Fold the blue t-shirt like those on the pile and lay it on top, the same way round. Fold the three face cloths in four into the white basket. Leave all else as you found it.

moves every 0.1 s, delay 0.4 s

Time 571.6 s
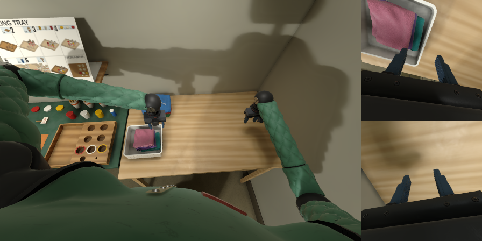C557 R612691372508600501401508489055e630660249 L469677354498600500599502516065e351580344

R497489498 L538491495500494499500e535509522
R497489499500500500507 L539492495500494499504
R497490499 L539493494500494500500
R497490498500500501507 L538494493500494500505
R497489498 L539494493501494500500
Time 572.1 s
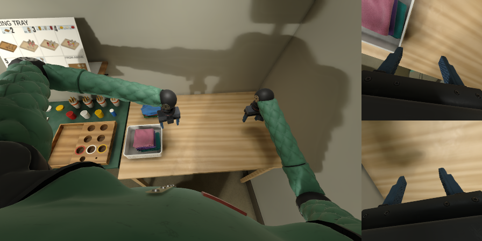C557 R610687372508600500401508489068e630660250 L489670352500600500596500527076e367584356

R497490499501500500505 L538495492501494500504
R497491499 L536496492500494500500
R497491498e506494509 L532497494500495500500
R498492499e511491509 L524498495500497499500e527505509
R499495499e509492508 L516499496500498499500
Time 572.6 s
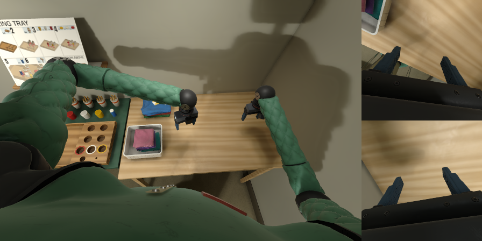C557 R608682372507600501401507489087e629660251 L510667349500600500592500538089e387590365

Re504495507 L508499497500498500500
R498497499500500500503
hold
hold
hold
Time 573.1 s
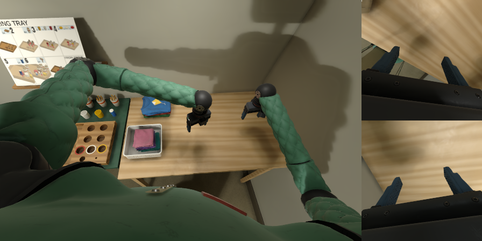C557 R607679372507600501401507489087e633656252 L522667347500600500590500544089e400593369

hold
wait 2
L498498499
L497498500
hold
L499499499
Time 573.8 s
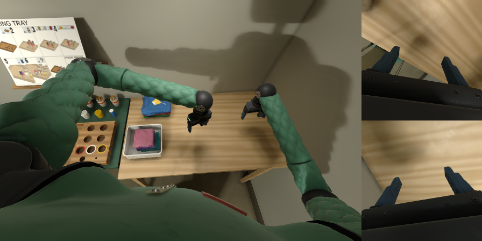C557 R607679372507600501401507489090e634656252 L522667347500600500590500545089e400593369

hold
hold
hold
hold
hold
